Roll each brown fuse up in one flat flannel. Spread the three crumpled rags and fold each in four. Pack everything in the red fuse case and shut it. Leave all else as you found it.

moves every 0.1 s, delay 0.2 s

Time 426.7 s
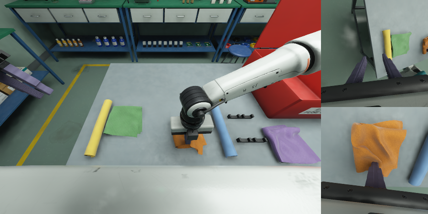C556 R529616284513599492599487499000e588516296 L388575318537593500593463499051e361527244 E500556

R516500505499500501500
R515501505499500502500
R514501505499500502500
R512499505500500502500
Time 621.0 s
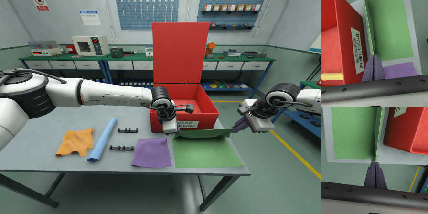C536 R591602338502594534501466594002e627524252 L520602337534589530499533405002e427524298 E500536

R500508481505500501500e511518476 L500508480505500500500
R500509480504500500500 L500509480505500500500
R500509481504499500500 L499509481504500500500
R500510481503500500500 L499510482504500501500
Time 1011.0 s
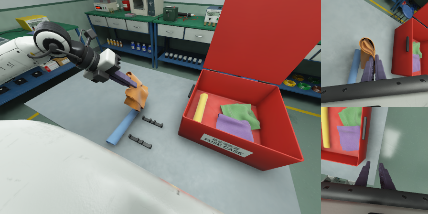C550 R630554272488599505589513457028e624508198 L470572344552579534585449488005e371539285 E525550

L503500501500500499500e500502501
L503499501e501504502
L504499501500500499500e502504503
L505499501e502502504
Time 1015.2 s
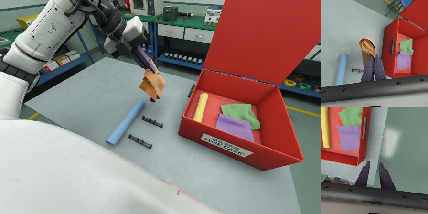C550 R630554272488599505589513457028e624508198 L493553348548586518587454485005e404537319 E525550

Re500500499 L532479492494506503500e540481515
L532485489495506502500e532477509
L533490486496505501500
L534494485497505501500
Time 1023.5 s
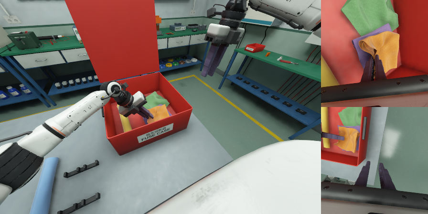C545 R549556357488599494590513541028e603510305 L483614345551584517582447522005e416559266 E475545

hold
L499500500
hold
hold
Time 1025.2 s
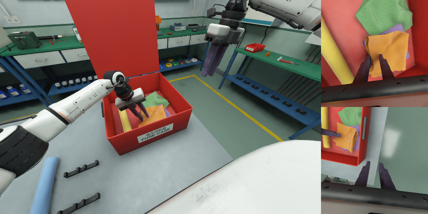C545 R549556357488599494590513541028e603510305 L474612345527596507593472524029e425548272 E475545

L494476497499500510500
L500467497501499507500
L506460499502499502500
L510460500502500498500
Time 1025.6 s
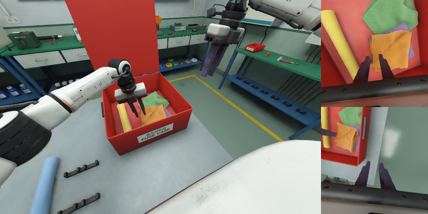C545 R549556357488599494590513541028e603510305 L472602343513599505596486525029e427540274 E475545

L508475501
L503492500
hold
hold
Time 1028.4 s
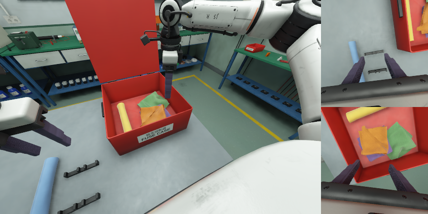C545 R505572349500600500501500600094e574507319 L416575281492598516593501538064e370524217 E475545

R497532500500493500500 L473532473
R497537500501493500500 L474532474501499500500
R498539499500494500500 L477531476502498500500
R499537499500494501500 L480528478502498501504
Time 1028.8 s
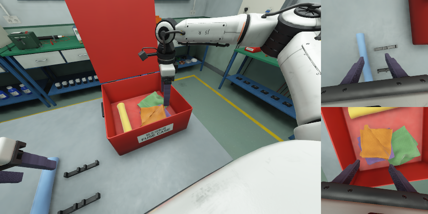C545 R503586349501600500488500599094e572512321 L404590269491598518592501540068e367532195 E475545

R499533500500495501500 L483523482
R499526500500497500500 L486518486
R499514500500498500500 L491510492
hold
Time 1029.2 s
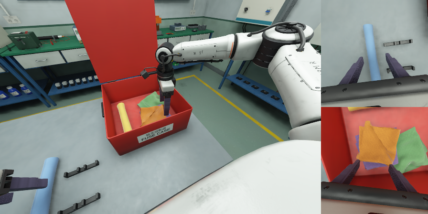C545 R502600349500600500481500598094e571519323 L396600261490597520591501541072e369534180 E475545

R500500500
hold
R500502500
R500510500
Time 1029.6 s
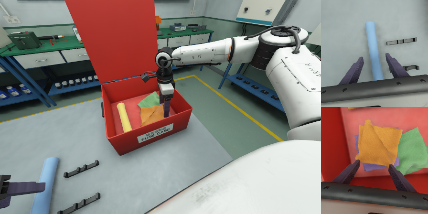C545 R502601349500600500480500598094e571519323 L395601260490597520591501541072e369534179 E475545

R500520500
R500524500
R500523501e496508502
R500519500e497504501
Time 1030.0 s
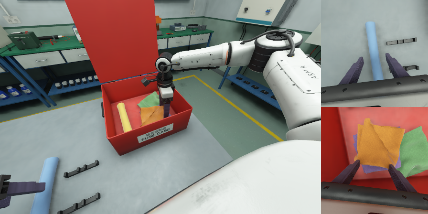C545 R502608349500600500480500598094e571522324 L395601260490597520591501542072e369534179 E475545

R500514500
R500511500
R500509500
R500507500
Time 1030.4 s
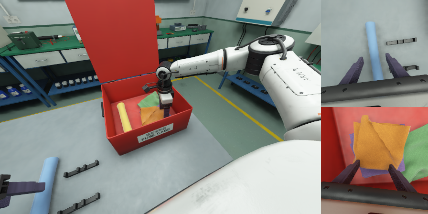C545 R502615349500600500480500598094e569524325 L395601260490597520591501542072e369534179 E475545

R500505500
hold
hold
R500499500
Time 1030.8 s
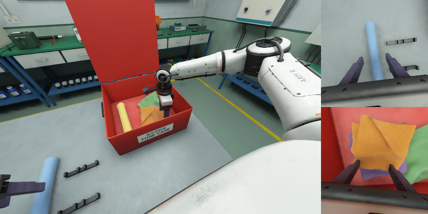C545 R502617349500600500480500598094e569525325 L395601260490597520591501542072e369534179 E475545

R500494500
R500488500
R500482500
R500475500
R500469500
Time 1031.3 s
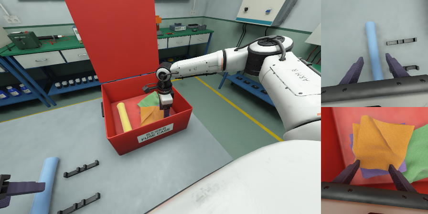C545 R502613349500600500480500598094e570523324 L395601260490598520591501542072e369534179 E475545

R500463500
R500461500
R500465500
R500472500
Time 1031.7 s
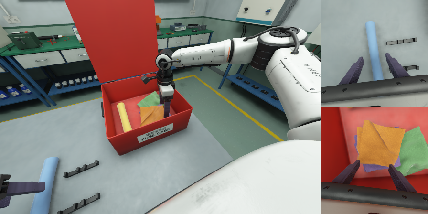C545 R502598349500600500480500598094e572517323 L395601260490598520591501542072e369534179 E475545

R500484500
hold
hold
hold
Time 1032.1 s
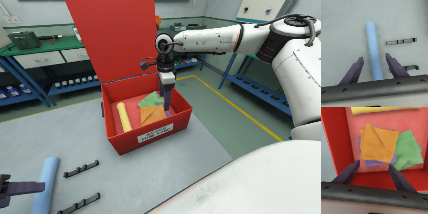C545 R502588349500600500480500598094e572514322 L395601260490597520591501542072e369534179 E475545

hold
R502485500500500500492e502491497 L500503500502500501495
R504470500500500500484e503485495 L499506501504500501491
R505460500e504484494 L498508501504500502500
R506458500500500500476e503485494 L498509502504500502487
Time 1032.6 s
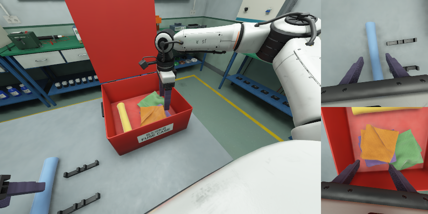C545 R503584349500600500480500598094e573511321 L395602260489597522591501541072e370534177 E475545

R508463501e504486494 L498510502505500502500
R509471500500500500489 L498510501505500502495
R514480500 L499510501504500502500
R521488501500500500497 L500511502
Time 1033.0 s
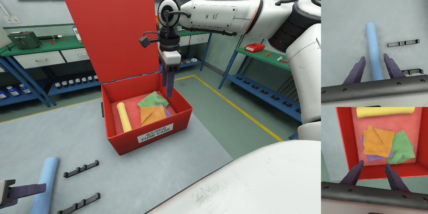C545 R506567349500600500480500598066e575505318 L394606261486595528591501542054e371535174 E475545

R530492502499500501500 L499511503
R538492503499500501497 L499512502
R544493503499500501500 L499513502
R547494502499500502496 L499514503
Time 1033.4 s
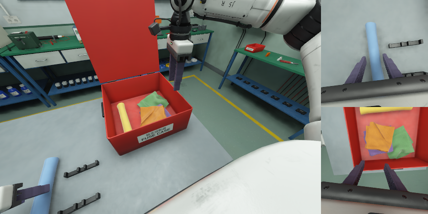C545 R517562349498600500480500598060e586506315 L394611262485594531591501542054e371536175 E475545

R549495502499500502500 L498514503
R550496503498500502497 L499513503
R547496503e527511482 L499511503
R543496503499500501497e521507484 L499508502
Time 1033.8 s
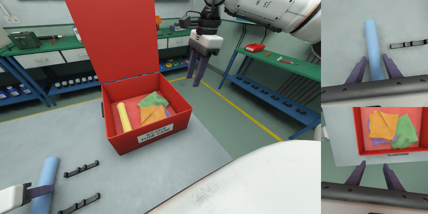C545 R538559350495600498480501598053e601512307 L393617263485594530591501542054e370537177 E475545

R535497502499500501500 L499504501
R527498501 L500501500
R515499501
hold
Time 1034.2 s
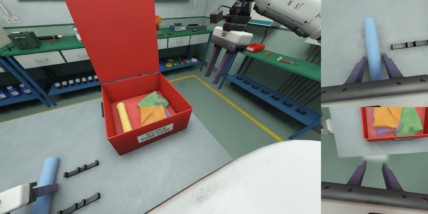C545 R555557351492600497480501598051e609516301 L393620264485594531591501542054e370538178 E475545

R500500500
hold
L500500500501500500490
hold
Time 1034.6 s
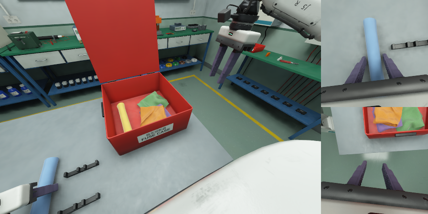C545 R558557351492600497480502598051e609516301 L393620264485594531591501542054e370538178 E475545

L500500500500500500500
L500500500
hold
L500500500500500500490
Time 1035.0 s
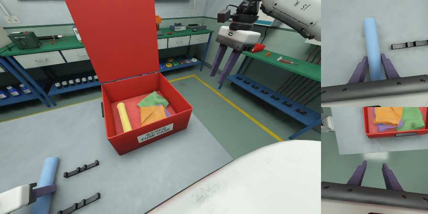C545 R558557351493600497480502598051e609516301 L393620264485594531591500542044e370538178 E475545

hold
L500500500500500500490
L500500500500500500490
L500500500500500500490
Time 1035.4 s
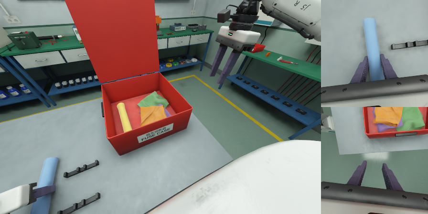C545 R558557351493600497480502598051e609516301 L393620264485594531591500542037e370538178 E475545

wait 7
L499494502
L498488504
L498483506
L499480507
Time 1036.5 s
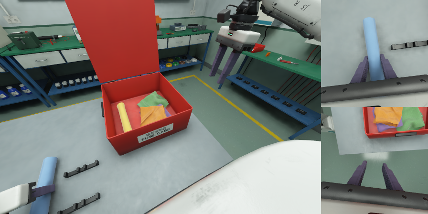C545 R558557351493600497480502598051e609516301 L392618264485594531591500542037e370537178 E475545

L498478508
L498477509
L498476511
L498475514e496495514
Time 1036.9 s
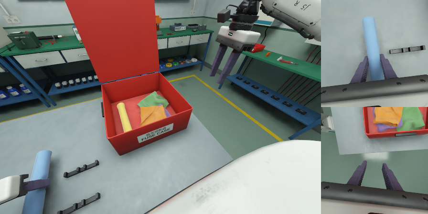C545 R558557351493600497480502598051e609516301 L392609268485594531591500542037e369536179 E475545

L500471521e495493522
L503467527e494493531
L507464533e496492539
L509462537e498490545
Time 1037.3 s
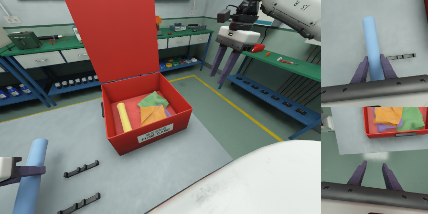C545 R558557351493600497480502598051e609516301 L392596277485594531591500542037e368534189 E475545

L511463540e501488548
L513466540e505485548
L515471539
L516476537
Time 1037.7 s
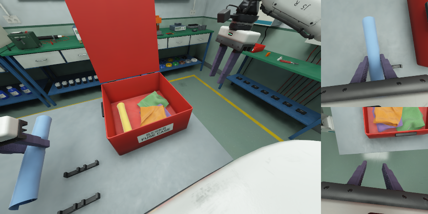C545 R558557351493600497480502598051e609516301 L397581294485594531591501542037e368528210 E475545

L517482535
L519486533
L522488533
L524489534500501501500
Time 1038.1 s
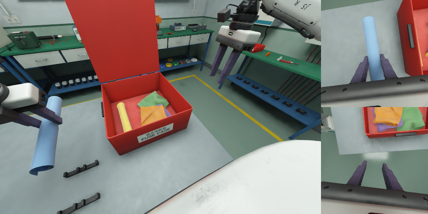C545 R558557351493600497480502598051e609516301 L404572309485594531591501542037e373524228 E475545

L526490535
L527491534501502500500
L528492533501502500500
L529492533
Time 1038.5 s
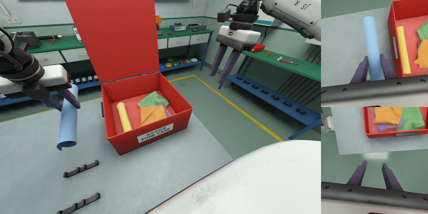C545 R558557351493600497480502598051e609516301 L416568324485594530592501540037e383521244 E475545

L530493531501502501500
L530495529501502501500
L529496526
L528498524500501500500
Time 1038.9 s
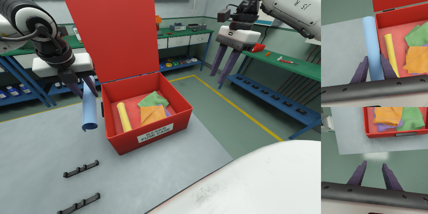C545 R558557351493600497480502598051e609516301 L429566338485594531592502538037e397518258 E475545

L529500523
L531502523501501501500
L532505522501501501500
L531507522
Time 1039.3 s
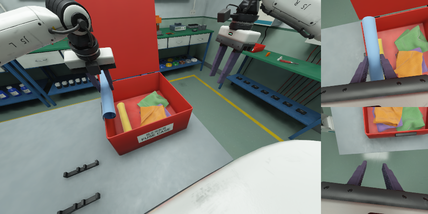C545 R558557351493600497480502598051e609516301 L442567349485594530593503537037e411517267 E475545

L530509521500501500500
L528510518
L523511515501501500500
L517512512
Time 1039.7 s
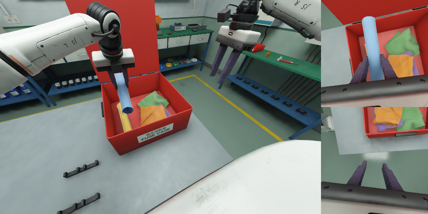C545 R558557351493600497480502598051e609516301 L455571358485594530593503536037e429519273 E475545

L510514507
L505516504
L502520502
L502525501
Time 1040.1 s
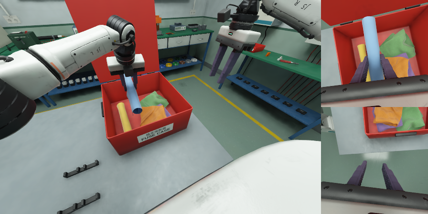C545 R557557351493600497480502598051e609516301 L460578362485594531593503535037e435523275 E475545

L502528500
L501530500
L500529500
L500527500
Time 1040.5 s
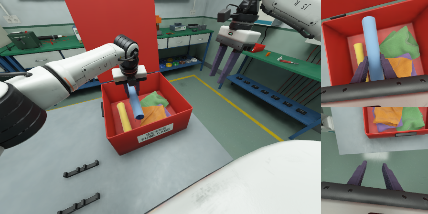C545 R558557351493600497480502598051e609516301 L461590362485594531593503535037e435529275 E475545

L501523501
L501517500
L501509500
hold
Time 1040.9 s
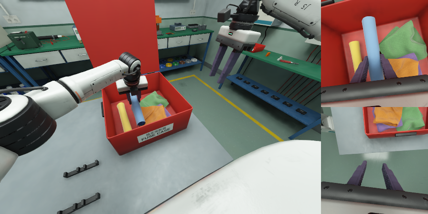C545 R558557351493600497480502598051e609516301 L461601363485594531593503535037e435535276 E475545

hold
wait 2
L499507500
L497516501
L497519501
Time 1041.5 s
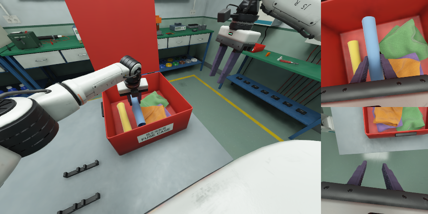C545 R558557351493600497480502598051e609516301 L461602363485594531593503535037e435536276 E475545

L499516500
L499514499
L498512499
L496510498
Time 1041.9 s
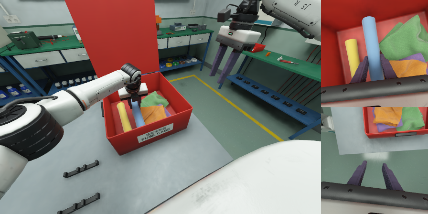C545 R558557351493600497480502598051e609516301 L460611363485594531593503535037e436540275 E475545

L495508497
L494507497
L494507497
L494506497
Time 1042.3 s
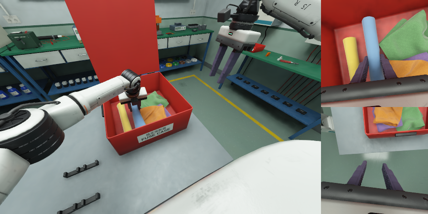C545 R558557351493600497480502598051e609516301 L458615362485594531594503535037e434542275 E475545

L496504497
L497502498
L498500499500501501500
L499500500
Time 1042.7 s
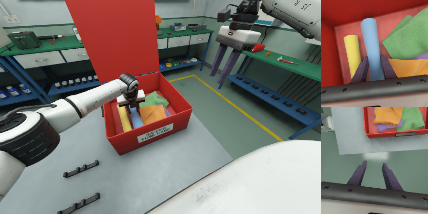C545 R558557351493600497480502598051e609516301 L456618361486594531593503535037e431543274 E475545

hold
hold
hold
hold
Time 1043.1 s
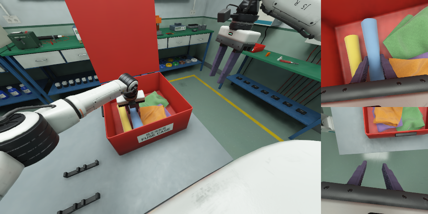C545 R558557351493600497480502598051e609516301 L456618361485594531594504535037e431543274 E475545

L500501500500500500510
L500501500500500500503
L500501500500500500511
hold
L501500501
hold
